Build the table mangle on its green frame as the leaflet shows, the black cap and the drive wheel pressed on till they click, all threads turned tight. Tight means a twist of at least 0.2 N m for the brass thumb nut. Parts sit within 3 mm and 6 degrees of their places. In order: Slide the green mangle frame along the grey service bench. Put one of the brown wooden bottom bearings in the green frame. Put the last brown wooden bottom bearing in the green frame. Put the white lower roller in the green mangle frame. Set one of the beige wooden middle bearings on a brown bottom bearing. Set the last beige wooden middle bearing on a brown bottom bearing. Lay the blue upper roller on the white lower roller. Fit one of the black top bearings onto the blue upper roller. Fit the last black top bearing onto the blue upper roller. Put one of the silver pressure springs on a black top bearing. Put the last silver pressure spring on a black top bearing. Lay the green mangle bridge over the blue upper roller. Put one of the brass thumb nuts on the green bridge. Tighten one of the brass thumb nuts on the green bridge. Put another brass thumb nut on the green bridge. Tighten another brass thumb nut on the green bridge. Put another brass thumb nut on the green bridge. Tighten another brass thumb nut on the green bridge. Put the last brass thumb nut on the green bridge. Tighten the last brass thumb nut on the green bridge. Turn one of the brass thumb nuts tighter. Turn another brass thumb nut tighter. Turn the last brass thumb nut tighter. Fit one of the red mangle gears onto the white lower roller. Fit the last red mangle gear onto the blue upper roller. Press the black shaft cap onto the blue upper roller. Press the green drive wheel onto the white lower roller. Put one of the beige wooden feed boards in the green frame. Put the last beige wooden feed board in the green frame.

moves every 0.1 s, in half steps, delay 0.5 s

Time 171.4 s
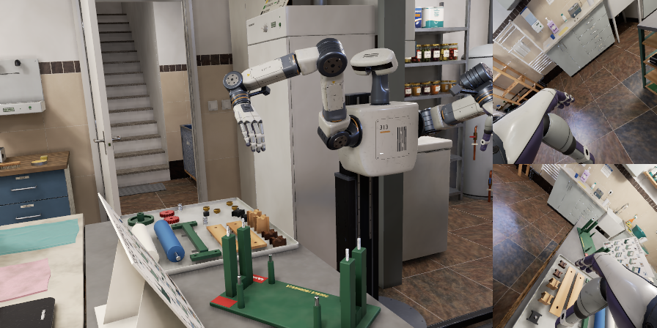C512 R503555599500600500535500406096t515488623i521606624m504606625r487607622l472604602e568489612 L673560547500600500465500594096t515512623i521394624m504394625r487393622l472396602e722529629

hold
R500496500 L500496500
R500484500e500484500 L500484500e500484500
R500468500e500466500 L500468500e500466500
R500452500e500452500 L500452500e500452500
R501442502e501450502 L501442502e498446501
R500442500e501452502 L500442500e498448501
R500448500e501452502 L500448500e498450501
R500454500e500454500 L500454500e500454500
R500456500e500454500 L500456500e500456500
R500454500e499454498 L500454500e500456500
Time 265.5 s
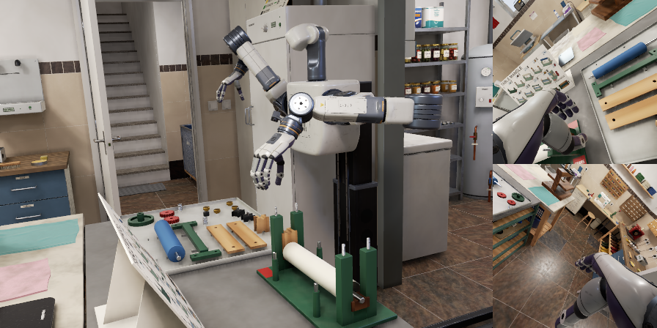C512 R479528800500600500407500464096t515488623i521606624m504606625r487607622l472604602e493463735 L511572540499600500587501550042t515481624i521424625m504425625r487424622l473422609e616530542

L495510535500542500500
L492510534500542500500
L492510534500544500500
L492510534500544500500
L494512534500544500500
L494512534500542500500
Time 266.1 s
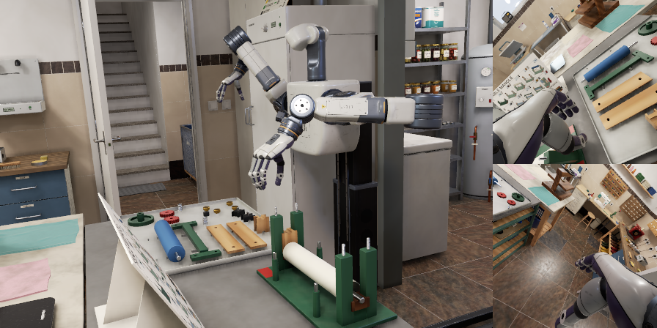C512 R479528800500600500407500464096t515488623i521606624m504606625r487607622l472604602e493463735 L511572543499600500593501538042t515481624i521424625m504425625r487424622l473422609e617529542

L494512534500542500500
L494512534500542500500
L492514534500544500500
L492514534502542499500
L494514534502542499500
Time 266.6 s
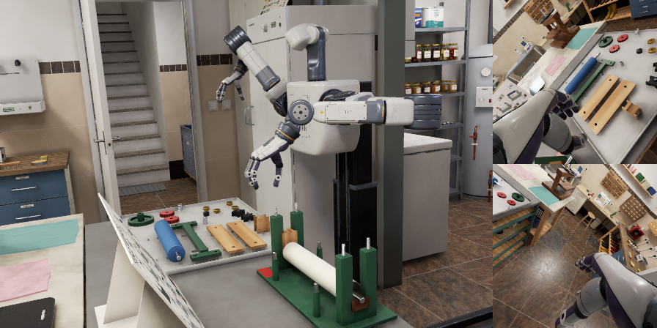C512 R479528800500600500407500464096t515488623i521606624m504606625r487607622l472604602e493463735 L509575552499600499600501499042t515481624i521424625m504425625r487424622l473422609e615530541

L494514534500542500500
L494514534500544500500
L494516534500544500500
L494516534500542500500e464504489
L494516534500542500500e462502490
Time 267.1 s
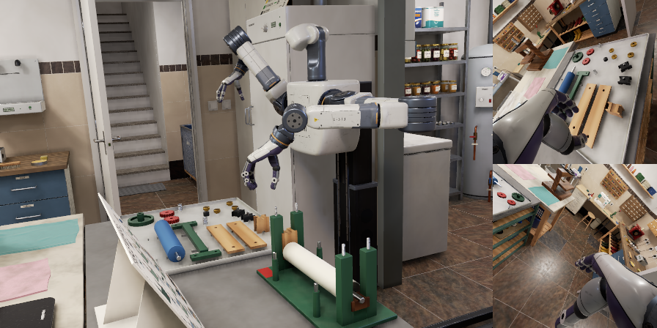C512 R479528800500600500407500464096t515488623i521606624m504606625r487607622l472604602e493463735 L508578560499600500593500464042t515481624i521424625m504425625r487424622l473422609e611531540

L492516534500542500500e458502487
L492518534500544500500
L492518534500544500500
L494528534500542500500
L496540533500540500500
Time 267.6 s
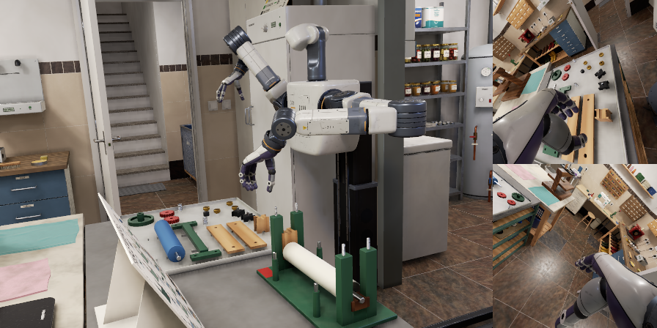C512 R479528800500600500407500464096t515488623i521606624m504606625r487607622l472604602e493463735 L506582568499600500575500433042t515481624i521424625m504425625r487424622l473422609e603533537

L497554523500528500500
L497560511
L499544503
L500520500500500500500
hold
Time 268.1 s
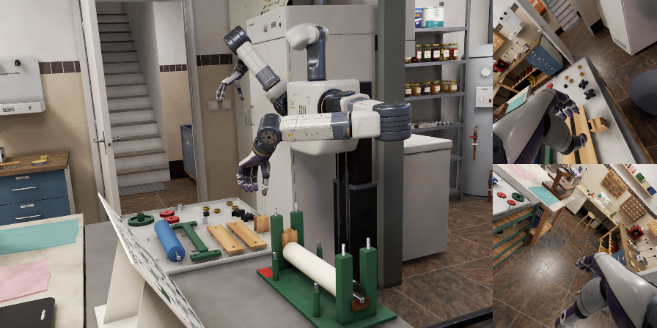C512 R479528800500600500407500464096t515488623i521606624m504606625r487607622l472604602e493463735 L505586575499600500550500413042t515481624i521424625m504425625r487424622l473422609e592534535

hold
hold
L511520503
L519540505501500497500
L522552506
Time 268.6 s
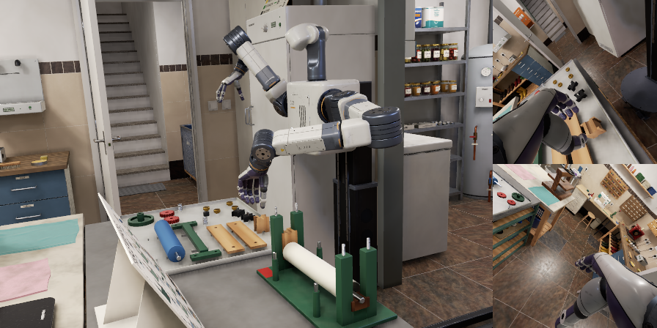C512 R479528800500600500407500464096t515488623i521606624m504606625r487607622l472604602e493463735 L504597579499600500535500406042t515481624i521424625m504425625r487424622l473422609e587538535

L514548504
L506544503
L501540502
L500526500
hold
hold
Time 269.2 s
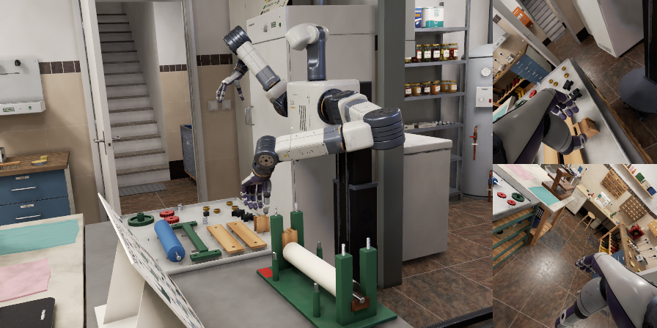C512 R479528800500600500407500464096t515488623i521606624m504606625r487607622l472604602e493463735 L507603580501600500535500406042t515481624i521424625m504425625r487424622l473422609e588539535

hold
Lt500495500i500505500m500505500r500505500l500505500
hold
Lt500495500i500505500r500505500l500505500
Lt500496500i500505500m500505500r500505500l500505500
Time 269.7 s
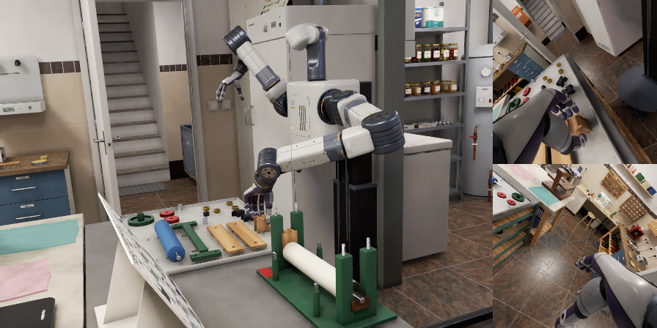C512 R479528800500600500407500464096t515488623i521606624m504606625r487607622l472604602e493463735 L508610580501600500535500406042t515481624i521424625m504425625r487424622l473422609e588541536

Lt500496500i500505500r500505500l500505500
Lt500496500i500505500m500505500r500505500l500505500
Lt500499500i500505500m500505500r500505500l500505500
Li500501500m501500500r500505500l500505500
Lt500490497i500504498m500501499
Lt501480494i500508497m500502498
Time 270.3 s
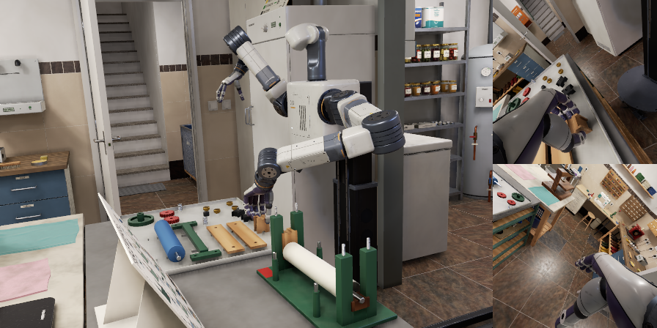C512 R479528800500600500407500464096t515488623i521606624m504606625r487607622l472604602e493463735 L508610580501600500535500406031t515476624i521430625m504431625r487430622l473428609e588541536

Lt501475492i499512496m500505498r501503499
Lt501478493r501504499
Lr501505498
hold
hold
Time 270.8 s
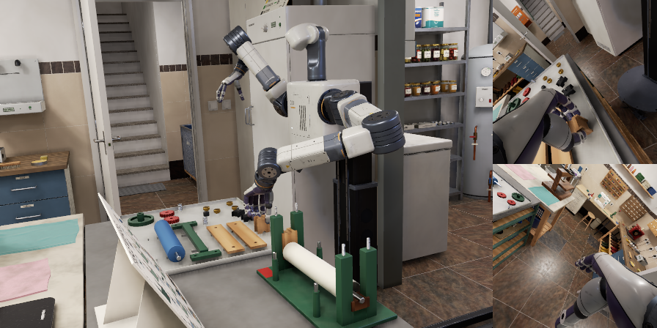C512 R479528800500600500407500464096t515488623i521606624m504606625r487607622l472604602e493463735 L508610580501600500535500406026t516475625i521434626m504434625r487436622l473436609e588541536

L500462496500498500500t500479494r500503499
L504424486500492500500
L513400454498470501500
L522402423500448500500
L529408398500432500500
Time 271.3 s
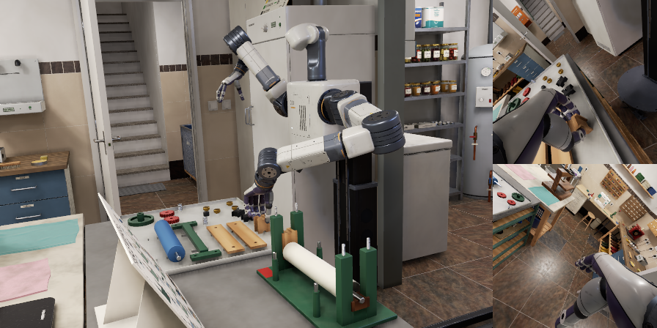C512 R479528800500600500407500464096t515488623i521606624m504606625r487607622l472604602e493463735 L508610580501600500535500406023t517473624i520434625m504435625r488437622l473437609e588541536

L532414392500428500500t499479493
L533420389500426500500
L530422388500426500500
L530430391500428500500e562492524
L530434388500426500500
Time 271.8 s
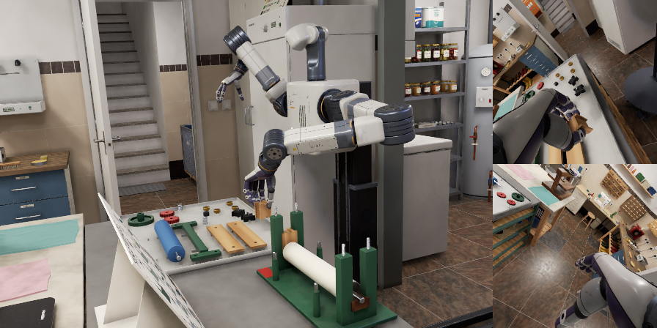C512 R479528800500600500407500464096t515488623i521606624m504606625r487607622l472604602e493463735 L509594573500600500551500414023t517473624i520434625m504435625r487437622l473437609e598535536

L531442390499426498500
L533446389499426498500
L531452390499428498500t498479493
L531456390498428501500
L530462391497428499500
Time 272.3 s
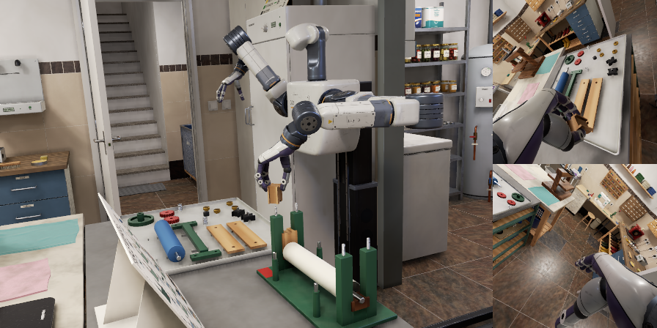C512 R479528800500600500407500464096t515488623i521606624m504606625r487607622l472604602e493463735 L517575546500600500591500458023t516472624i520434625m504435625r487436622l473437609e618529543

L530466388497426499500
L530470388499426498500
L530476388500426500500
L530482391499426498500
L530488391499426498500
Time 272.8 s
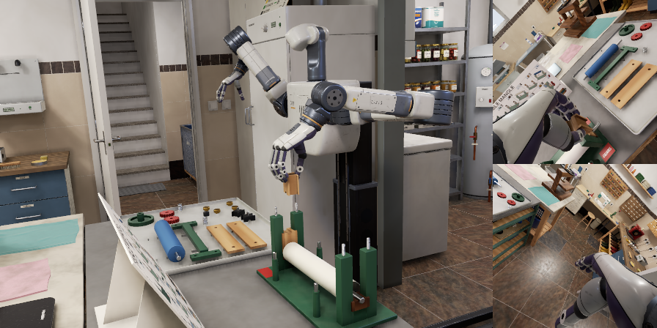C512 R479528800500600500407500464096t515488623i521606624m504606625r487607622l472604602e493463735 L524562520500600501598500518023t516472624i520434625m504434625r487436622l473437609e625528546

L529492389497426499500
L529498389497428499500
L530506388499426498500
L529510389499426498500
Re500498500 L529516389499426498500e409508474
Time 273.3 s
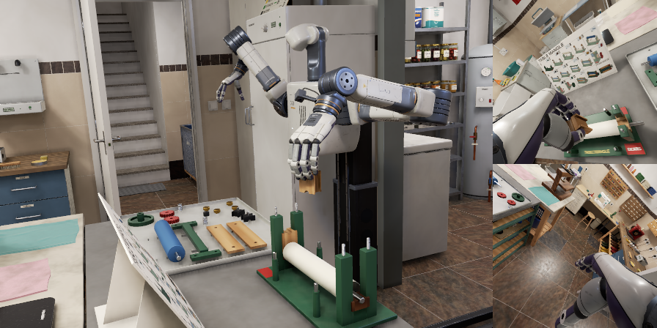C512 R479528800500600500407500464096t515488623i521606624m504606625r487607622l472604602e493463735 L532555493500600501570499571023t515472624i520434625m504434625r487436622l473437609e621528544

L526518393499430498500
L525526403498436497500
L520538422498448497500
L512550452498466497500
L504554479
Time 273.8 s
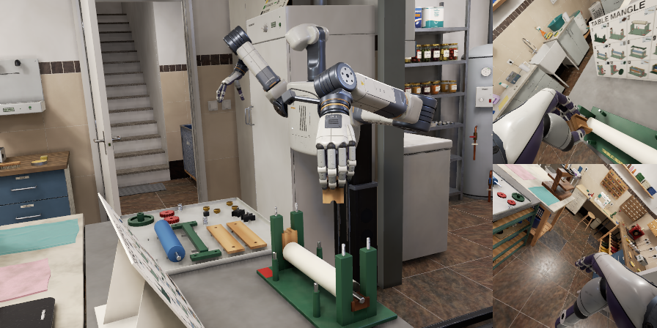C512 R479528800500600500407500464096t515488623i521606624m504606625r487607622l472604602e493463735 L539554469499600501522499598023t515472624i520434625m504434625r487436622l473437609e607530538

L500540496
L500518500
hold
L498500501500500500500
hold
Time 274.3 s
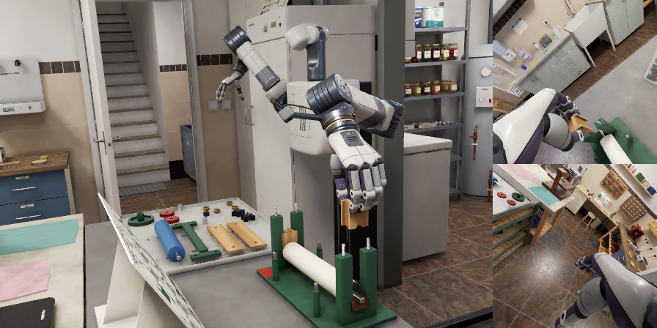C512 R479528800500600500407500464096t515488623i521606624m504606625r487607622l472604602e493463735 L545562445499600501468499595023t515472624i520434625m504434625r487436622l473437609e585531535

L497502499
L495506499
L495510499t498480494i501512497r501505498
L497512499
L500512500
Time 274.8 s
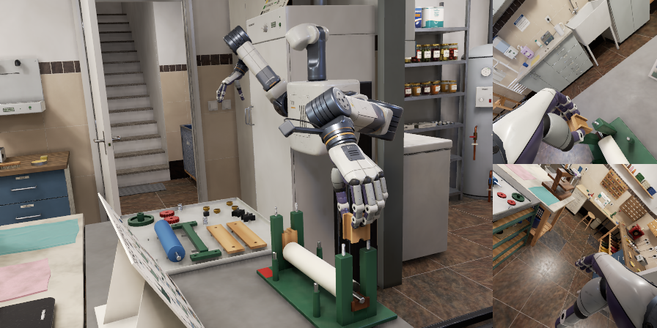C512 R480528800500600500407500464096t515488623i521606624m504606625r487607622l472604602e493463735 L545567445500600500467500594023t515472624i520434625m504434625r487436622l473437609e585533535

L503512501
L503512501
L500512500
L498512501
L498514501
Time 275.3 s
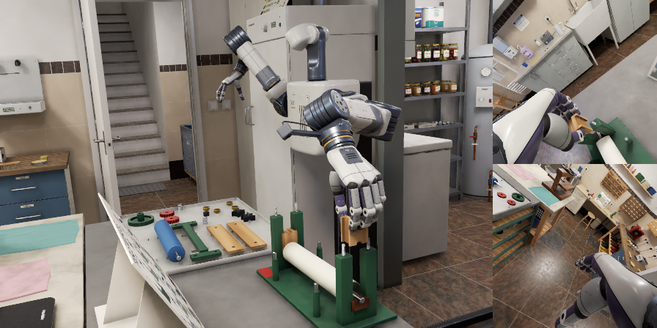C512 R479528800500600500407500464096t515488623i521606624m504606625r487607622l472604602e493463735 L544568444500600500467500594024t515473624i522434625m504434625r487436622l473437609e584533535

L500514500
L500512500t500479493i499511497r500504498
L500512500
L500512500
L500514500
